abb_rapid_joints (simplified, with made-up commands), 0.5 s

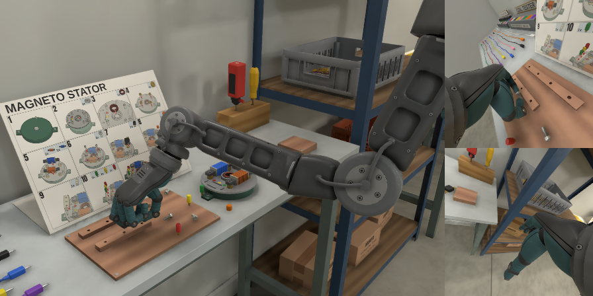R joints 77 31 -103 130 33 -91 103, 384 -29 169, 0 0 -100, 100 1 0, 96, tips 15 -12 123, 21 106 124, 4 106 125, -13 107 122. L joints -9 22 47 89 -12 -83 65, 241 746 30, 0 0 -100, 33 -95 0, 7, tips 18 -30 106, 18 -61 108, 7 -43 71, -10 -40 63. Torso joints 468. Base. Camera -501 780 529, 88 -25 -41, -27 -96 1
T_ROB_R: MoveAbsJ [77.1,31.2,-102.7,130.5,33.0,-91.0,103.4], v10, fine, tool0;
T_ROB_R: g_MoveTo 96.0;
T_ROB_R: Set_thumb [15.0,-12.0,123.1];
T_ROB_R: Set_index [21.1,105.7,124.2];
T_ROB_R: Set_middle [4.0,106.3,125.3];
T_ROB_R: Set_ring [-12.5,106.7,121.6];
T_ROB_L: MoveAbsJ [-8.7,21.9,47.2,89.2,-11.9,-82.8,64.5], v10, fine, tool0;
T_ROB_L: g_MoveTo 7.0;
T_ROB_L: Set_thumb [17.6,-30.2,106.4];
T_ROB_L: Set_index [17.9,-61.0,108.0];
T_ROB_L: Set_middle [6.7,-43.3,71.5];
T_ROB_L: Set_ring [-10.0,-40.3,63.4];
Set_torso [468.1];
Set_base [0.0,0.0,0.0];

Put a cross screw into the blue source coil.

T_ROB_R: MoveAbsJ [77.1,31.2,-102.7,130.5,33.0,-91.0,103.5], v10, fine, tool0;
T_ROB_L: MoveAbsJ [-21.9,22.1,54.9,92.2,5.7,-68.4,44.1], v150, fine, tool0;
T_ROB_L: g_MoveTo 5.2;
T_ROB_L: Set_thumb [17.0,-31.0,106.1];
T_ROB_L: Set_index [17.9,-59.1,107.0];
T_ROB_L: Set_middle [6.6,-43.4,71.4];
T_ROB_L: Set_ring [-10.0,-40.3,63.3];
